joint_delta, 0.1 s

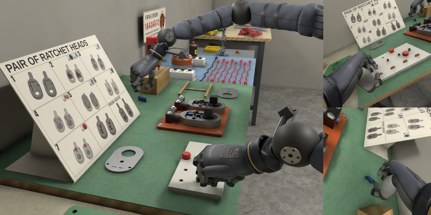R joints 96 51 -114 69 112 -36 -40, 682 -367 39, 16 -18 -97, 73 68 0, 13, tips 17 27 107, 17 66 108, 7 44 74, -10 40 66, -21 39 60. L joints 34 62 -43 110 74 -40 14, 532 208 27, 6 -38 -92, -89 40 -22, 4, tips 18 -33 106, 18 -61 108, 6 -43 74, -10 -40 66, -22 -39 60. Torso joints 682. Base. Camera 681 778 422, -6 -93 -37, -100 6 0

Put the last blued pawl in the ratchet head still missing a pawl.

R489488487481501528503501t500500500i500500499m500500500r500500500l500500500 L499501500501501501500499t500500500i500500500m500500500r500500500l500500500 B500500500
